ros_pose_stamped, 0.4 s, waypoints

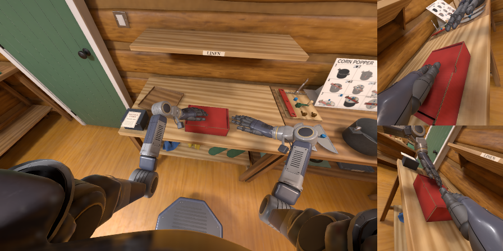R 494 -226 80, 11 38 -92, 57 73 37, 28, tips 56 104 75, 26 140 101, 4 153 102, -18 145 97, -40 123 85. L 544 48 58, 5 -18 -98, -64 75 -17, 27, tips 55 -104 74, 27 -143 97, 3 -149 106, -18 -144 98, -40 -123 85. Base. Head 8 53. Camera 107 9 636, 59 8 -80, 14 -99 0
right_pose: {position: {x: 0.4939, y: -0.2263, z: 0.0801}, orientation: {x: -0.307, y: -0.930, z: -0.200, w: 0.010}}
right_gripper: {position: 0.0280}
right_thumb: {thumb_x: 0.0559, thumb_y: 0.1038, thumb_z: 0.0745}
right_index: {index_x: 0.0263, index_y: 0.1403, index_z: 0.1010}
right_middle: {middle_x: 0.0043, middle_y: 0.1533, middle_z: 0.1020}
right_ring: {ring_x: -0.0177, ring_y: 0.1450, ring_z: 0.0970}
right_little: {little_x: -0.0396, little_y: 0.1234, little_z: 0.0847}
left_pose: {position: {x: 0.5439, y: 0.0478, z: 0.0576}, orientation: {x: 0.343, y: -0.935, z: 0.093, w: 0.005}}
left_gripper: {position: 0.0272}
left_thumb: {thumb_x: 0.0554, thumb_y: -0.1039, thumb_z: 0.0744}
left_index: {index_x: 0.0267, index_y: -0.1432, index_z: 0.0971}
left_middle: {middle_x: 0.0030, middle_y: -0.1491, middle_z: 0.1061}
left_ring: {ring_x: -0.0178, ring_y: -0.1442, ring_z: 0.0982}
left_little: {little_x: -0.0401, little_y: -0.1226, little_z: 0.0852}
base: {forward: 0.0000, left: 0.0000, turn_left: 0.000}
head: {pan: 0.139, tilt: 0.926}

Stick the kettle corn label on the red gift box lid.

right_pose: {position: {x: 0.5770, y: -0.2247, z: 0.0781}, orientation: {x: -0.153, y: -0.973, z: -0.172, w: -0.008}}
right_gripper: {position: 0.0275}
right_thumb: {thumb_x: 0.0559, thumb_y: 0.1040, thumb_z: 0.0746}
right_index: {index_x: 0.0266, index_y: 0.1438, index_z: 0.0964}
right_middle: {middle_x: 0.0040, middle_y: 0.1527, middle_z: 0.1018}
right_ring: {ring_x: -0.0180, ring_y: 0.1449, ring_z: 0.0969}
right_little: {little_x: -0.0396, little_y: 0.1234, little_z: 0.0848}
left_pose: {position: {x: 0.5723, y: 0.1181, z: 0.0801}, orientation: {x: 0.421, y: -0.874, z: 0.206, w: -0.130}}
left_gripper: {position: 0.0290}
left_thumb: {thumb_x: 0.0554, thumb_y: -0.1039, thumb_z: 0.0745}
left_index: {index_x: 0.0266, index_y: -0.1433, index_z: 0.0970}
left_middle: {middle_x: 0.0040, middle_y: -0.1521, middle_z: 0.1031}
left_ring: {ring_x: -0.0178, ring_y: -0.1443, ring_z: 0.0971}
left_little: {little_x: -0.0401, little_y: -0.1225, little_z: 0.0853}
head: {pan: 0.137, tilt: 0.926}
